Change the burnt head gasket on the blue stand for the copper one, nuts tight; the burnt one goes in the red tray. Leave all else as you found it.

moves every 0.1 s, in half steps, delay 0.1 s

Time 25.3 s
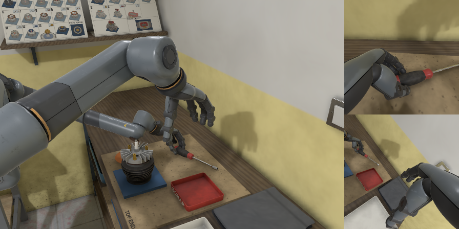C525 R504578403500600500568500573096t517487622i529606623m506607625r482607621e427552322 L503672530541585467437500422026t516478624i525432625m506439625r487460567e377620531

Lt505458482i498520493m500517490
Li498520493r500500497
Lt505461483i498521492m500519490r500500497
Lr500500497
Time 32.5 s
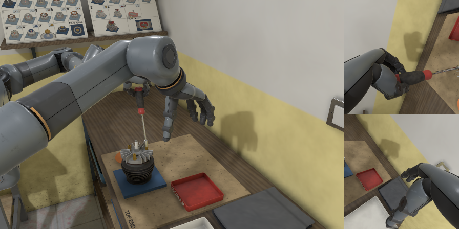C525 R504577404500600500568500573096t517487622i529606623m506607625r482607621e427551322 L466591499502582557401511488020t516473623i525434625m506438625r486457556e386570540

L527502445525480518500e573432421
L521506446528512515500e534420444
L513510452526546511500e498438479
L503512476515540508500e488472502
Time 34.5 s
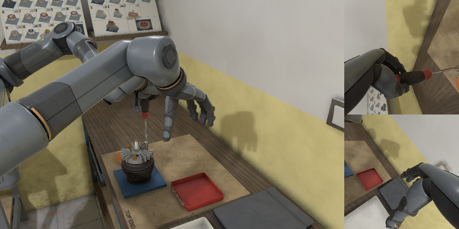C525 R504578403500600500568500573096t517487622i529606623m506607625r482607621e427552322 L472590485459562566416501446020t516473623i525434625m506438625r486457556e407542503

L502498504499464498500e508482442
L500498504500464500500e509488439
L502498504500466500500e508492437
L503502501500480500500e504494455
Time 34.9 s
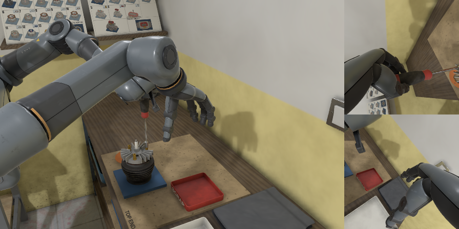C525 R504578403500600500568500573096t517487622i529606623m506607625r482607621e427552322 L472590486442562552433501425020t516473623i525434625m506438625r486457556e409539490

L502506499
L497506499500500500500
hold
hold
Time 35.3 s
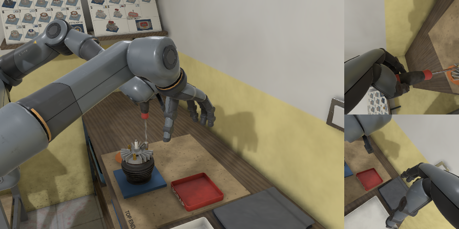C525 R504578403500600500568500573096t517487622i529606623m506607625r482607621e427551322 L472591485437562547441501420020t516473623i525434625m506438625r486457556e410538484

hold
L502500499
L502504499e499496489
L500510500e498494488
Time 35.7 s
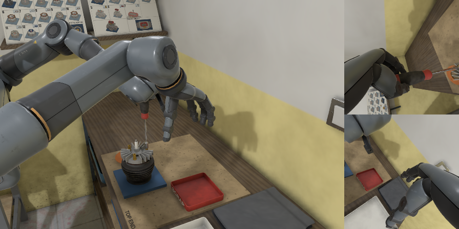C525 R504578403500600500568500573096t517487622i529606623m506607625r482607621e427551322 L472591486437562547441501420020t516473623i525434625m506438625r486457556e410538484

L498510501e499496489
L498510501e500498491
L500500500e501500502
Le502502508
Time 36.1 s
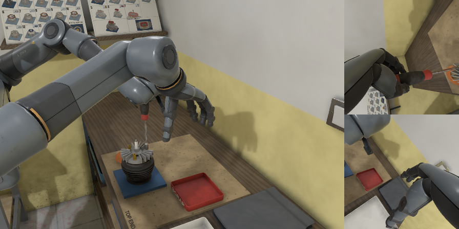C525 R504578403500600500568500573096t517487622i529606623m506607625r482607621e427552322 L472593486437562547441501420020t516473623i525435625m506438625r486457556e409537482

hold
L500500500
hold
hold
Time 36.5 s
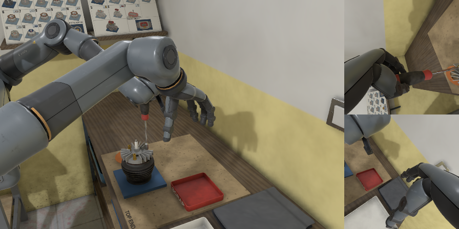C525 R504578403500600500568500573096t517487622i529606623m506607625r482607621e427551322 L473592486437562547441501420020t516473623i525435625m506438625r486457556e409537483

Lt504474492i499515495m500514493
Lt501494499i500504499m500503499
Lt500501500i500499500m500499500
Lt500501500i500498500m500498500
